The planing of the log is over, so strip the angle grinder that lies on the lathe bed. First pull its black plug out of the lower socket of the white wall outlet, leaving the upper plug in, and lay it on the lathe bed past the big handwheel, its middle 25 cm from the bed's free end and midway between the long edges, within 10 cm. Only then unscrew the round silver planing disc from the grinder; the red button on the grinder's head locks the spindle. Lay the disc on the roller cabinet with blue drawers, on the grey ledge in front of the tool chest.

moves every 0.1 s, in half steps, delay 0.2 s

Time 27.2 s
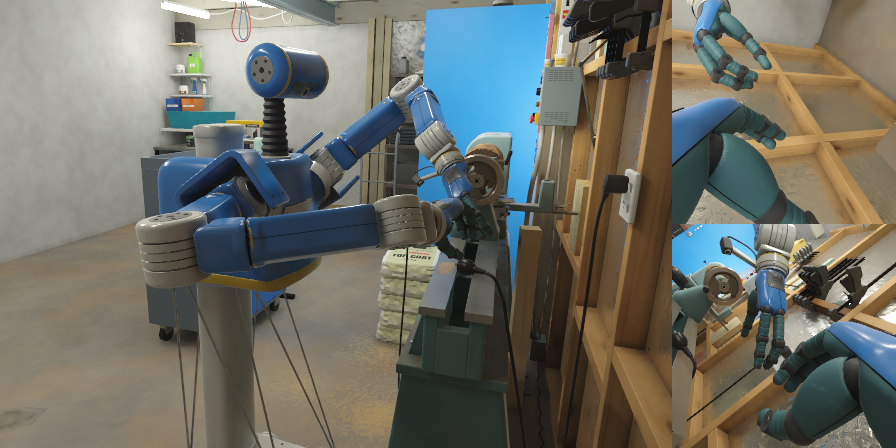C514 R556562458551573546546432557023t516531622i521566624m504571624e441551415 L577561494558579482530500595095t515508624i521398625m504398625e554496604

Rt499489503i500506502m500500501
hold
R500498502500500500500
R500498502
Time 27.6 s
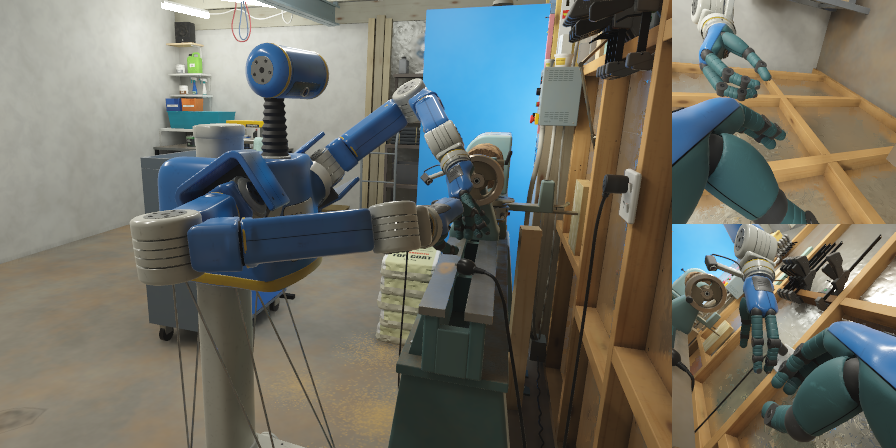C514 R555561458549572550550430551028t515526624i521569625m504570625e440550415 L576561492557579477538500593095t515508624i521398625m504398625e555497604

hold
L499498504
R497494506 L499500506
hold
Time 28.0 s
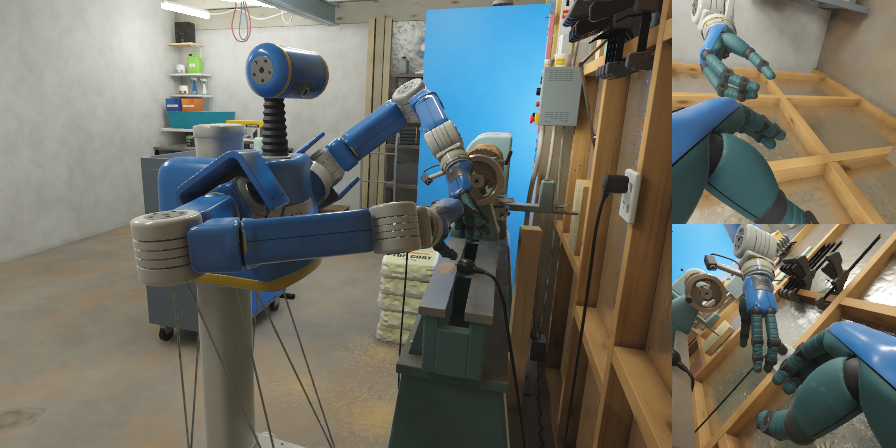C514 R555561458549572550550430551030t515524625i521569625m504570625e440550415 L576561492557579477538500593095t515508624i521398625m504398625e555497604

R497494506
hold
hold
hold
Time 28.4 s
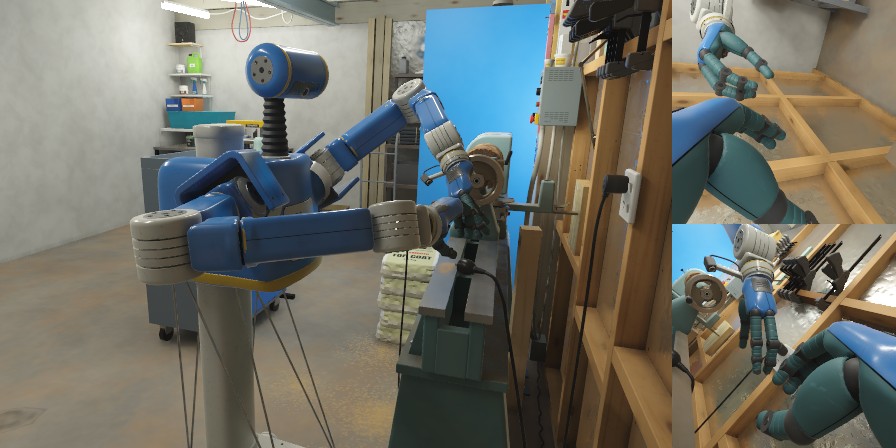C514 R555561458549572550550430551030t515524625i521569625m504570625e440550415 L576561492557579477538500593095t515508624i521398625m504398625e555498604

B496503501
B487509502
L497496508500500500500 B476517503
L492492515 B467523504
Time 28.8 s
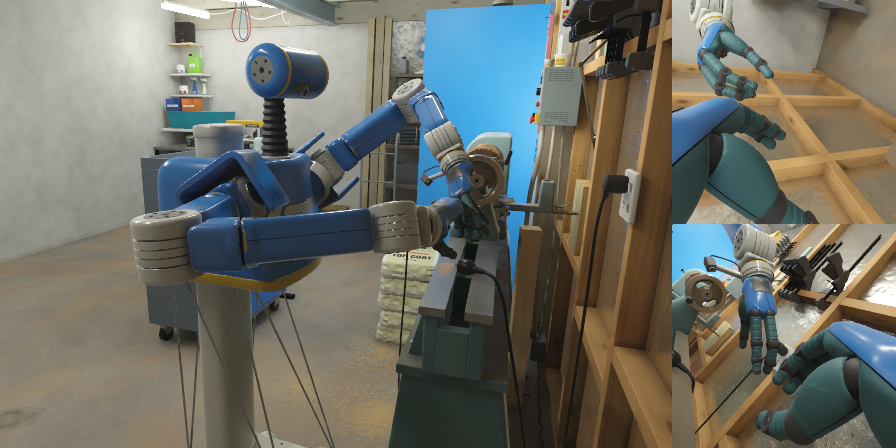C514 R554562460548572551550430551030t515524625i521569625m504570625e439550417 L575562495556579478537500593095t515508624i521398625m504398625e554498607

B459529505
B453533506
B448536507
B447537507
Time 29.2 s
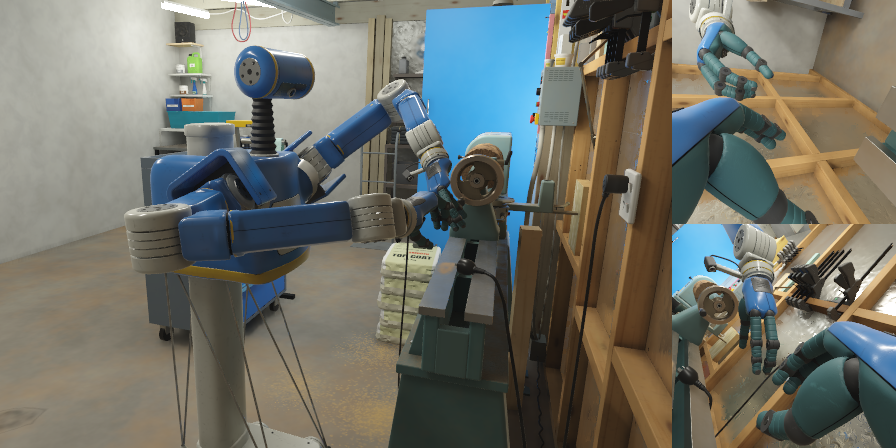C514 R544561479548572551549430552030t515524625i521569625m504570625e430550434 L565561514557579478536500593095t515508624i521398625m504398625e542498627

B446537507
B447536507
B452533507
B458530506
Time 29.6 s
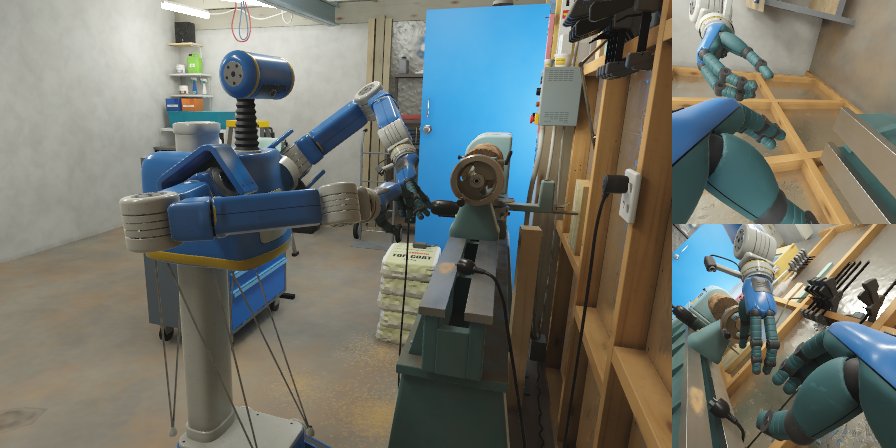C514 R531561505547572552548430553030t515524625i521569625m504570625e418550457 L551561540557579479534500594095t515508624i521398625m504398625e525498651

B466524505
B474518503
B484511502
B493505501
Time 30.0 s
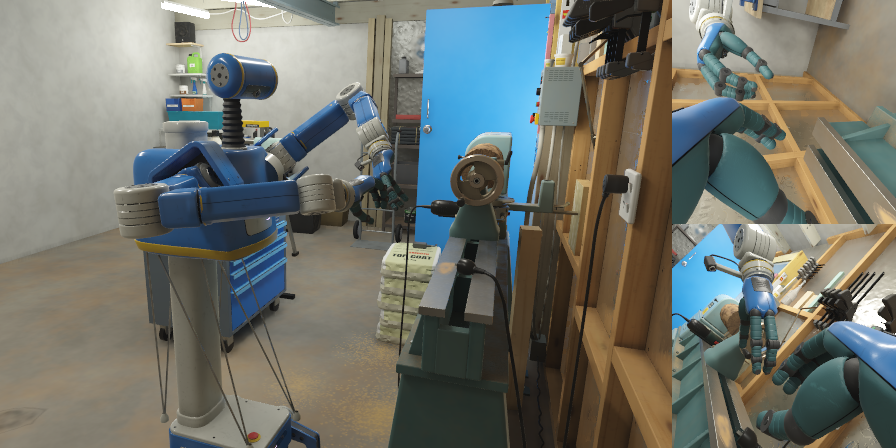C514 R521560523546572552547431554030t515524625i521569625m504570625e409550472 L541561558558579480533501595095t515508624i521398625m504398625e514498667

B499504500
B500509500
B500516500
B499523500
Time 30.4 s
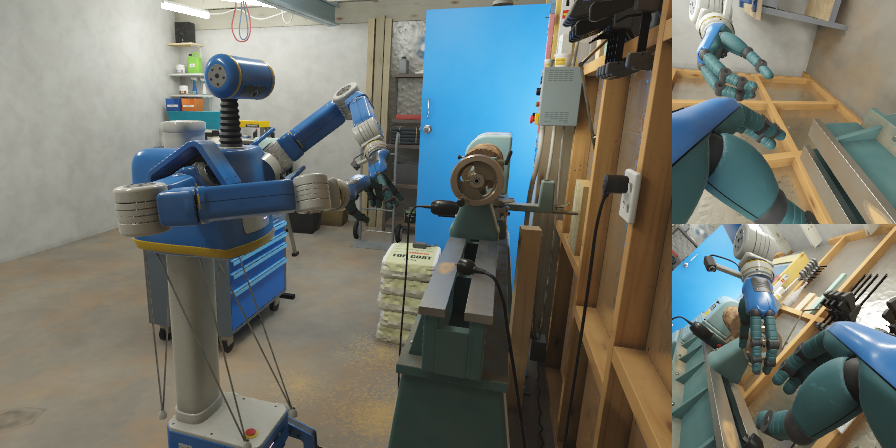C514 R521562524546571553547430553030t515524625i521569625m504570625e409550475 L541561559558579481532499595095t515508624i521398625m504398625e513498671

B499530500
B499536500
B499541500
B498545500
